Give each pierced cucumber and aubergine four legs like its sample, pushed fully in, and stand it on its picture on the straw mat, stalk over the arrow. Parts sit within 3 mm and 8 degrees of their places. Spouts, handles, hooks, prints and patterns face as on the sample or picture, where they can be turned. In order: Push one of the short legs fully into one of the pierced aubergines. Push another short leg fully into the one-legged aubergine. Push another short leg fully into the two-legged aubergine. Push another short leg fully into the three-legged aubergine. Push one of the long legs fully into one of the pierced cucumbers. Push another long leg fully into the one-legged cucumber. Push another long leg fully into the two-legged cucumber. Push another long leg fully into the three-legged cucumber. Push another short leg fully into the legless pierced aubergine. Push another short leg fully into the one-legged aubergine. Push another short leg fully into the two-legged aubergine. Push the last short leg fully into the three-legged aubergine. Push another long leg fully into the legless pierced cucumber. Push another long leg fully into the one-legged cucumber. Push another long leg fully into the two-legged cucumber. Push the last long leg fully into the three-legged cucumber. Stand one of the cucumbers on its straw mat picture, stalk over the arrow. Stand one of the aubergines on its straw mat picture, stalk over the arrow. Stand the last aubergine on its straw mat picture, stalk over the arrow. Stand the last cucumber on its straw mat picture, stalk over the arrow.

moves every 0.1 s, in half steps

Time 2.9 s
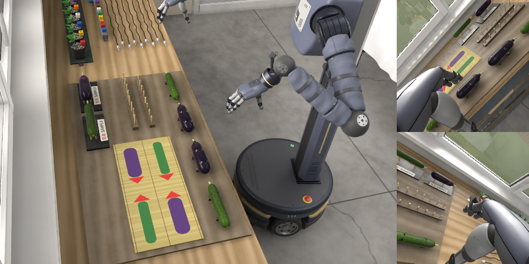C544 R493736663500600500400500495096t515488623i521606624m504606625r487607622l472604602e555725725 L563758555500600500600500505096t515512623i521394624m504394625r487393622l472396602e652744524

hold
B500500502
B500500509
B500500518
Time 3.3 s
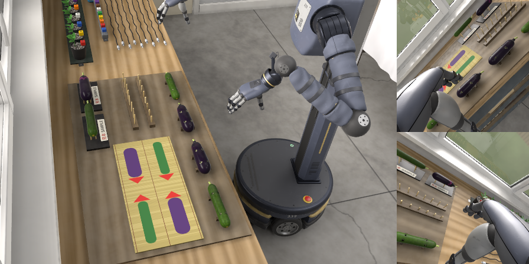C544 R492736660500600500400500493096t515488623i521606624m504606625r487607622l472604602e555725724 L564758554500600500600500507096t515512623i521394624m504394625r487393622l472396602e653744524

B500500528
R502500496 L502500496 B500500536
B500500544
B500500551
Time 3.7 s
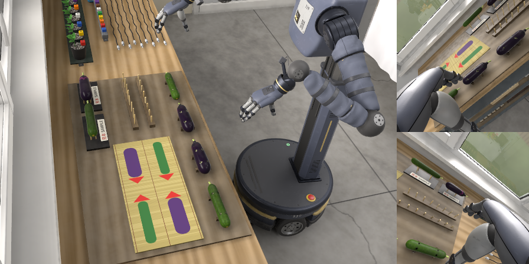C544 R492736642500600500402500482096t515488623i521606624m504606625r487607622l472604602e547725714 L576758544500600500598500518096t515512623i521394624m504394625r487393622l472396602e666744525

R501500498 B500500557
B500500563
R501498498 L503500499 B500500569
B500500574
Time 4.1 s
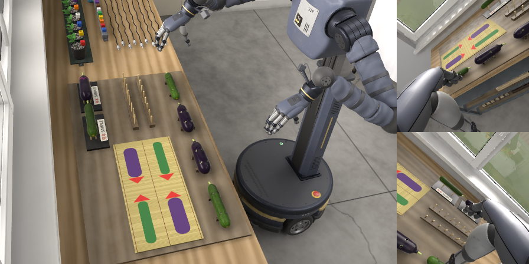C544 R496736611500600500407500463096t515488623i521606624m504606625r487607622l472604602e536725693 L597758532500600500593500537096t515512623i521394624m504394625r487393622l472396602e689744530

B500500577
B500500579
R500500500 B500500581
B500500582
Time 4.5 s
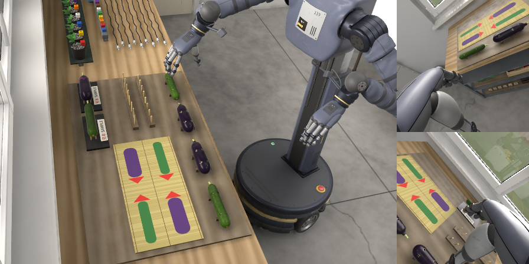C544 R508736575500600500419500442096t515488623i521606624m504606625r487607622l472604602e528725665 L626758523500600500581500558096t515512623i521394624m504394625r487393622l472396602e715744543

B500500582
B500500581
B500500579
B500500575
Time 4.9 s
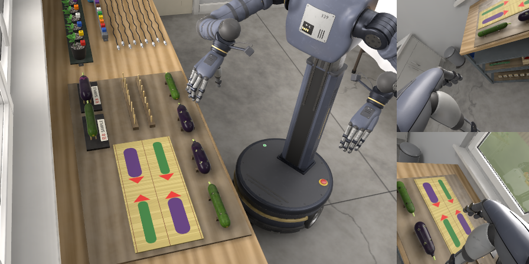C544 R530736543500600500435500424096t515488623i521606624m504606625r487607622l472604602e527725635 L656758521500600500565500576096t515512623i521394624m504394625r487393622l472396602e738744562

B500500571
B500500566
B500500560
B500500553
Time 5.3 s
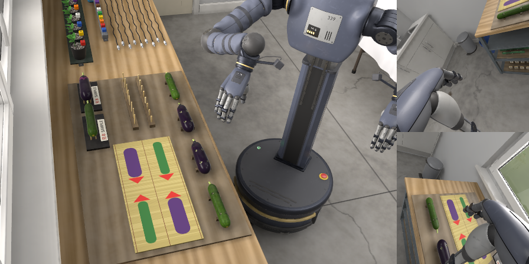C544 R552736522500600500451500413096t515488623i521606624m504606625r487607622l472604602e532725610 L680758524500600500549500587096t515512623i521394624m504394625r487393622l472396602e753744582

R497500501 L497500501 B500500546
B500500538
R497500503 B500500530
B500500521
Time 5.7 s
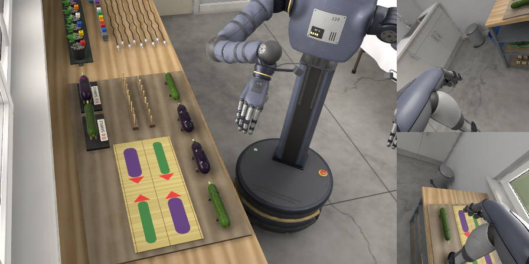C544 R565736513500600500460500408096t515488623i521606624m504606625r487607622l472604602e537725596 L692758528500600500540500592096t515512623i521394624m504394625r487393622l472396602e760744595

B500500512
R497500501 L498498499 B501500504
B509500501
L498500499 B521500500
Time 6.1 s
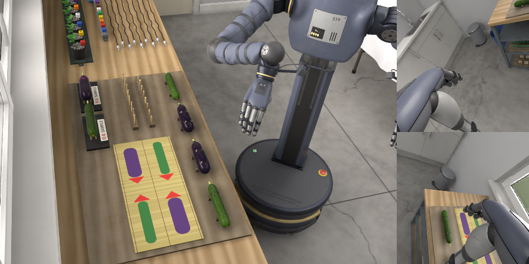C544 R567735510500600500462499407096t515488623i521606624m504606625r487607622l472604602e537725593 L694758528500600500538500593096t515512623i521394624m504394625r487393622l472396602e760744595

B534500500
B545500500
B554500500
L497502497 B560500500
